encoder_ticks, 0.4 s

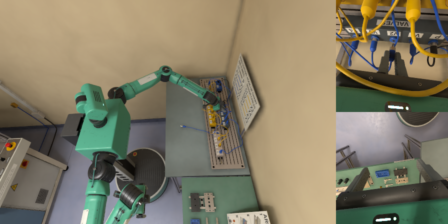R joints 97 91 -61 139 118 -112 54, 298 -386 372, 0 0 -100, 0 100 0, 110. L joints 82 39 -101 70 65 -36 37, 842 291 106, 65 -11 -75, 17 98 1, 13. Torso joints 711. Base. Camera 527 -484 1298, -10 55 -83, 99 0 -12
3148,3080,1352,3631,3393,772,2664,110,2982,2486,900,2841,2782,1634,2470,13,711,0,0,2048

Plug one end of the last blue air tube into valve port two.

3148,3080,1352,3631,3393,772,2664,110,2972,2487,899,2843,2758,1644,2487,0,711,0,0,2048
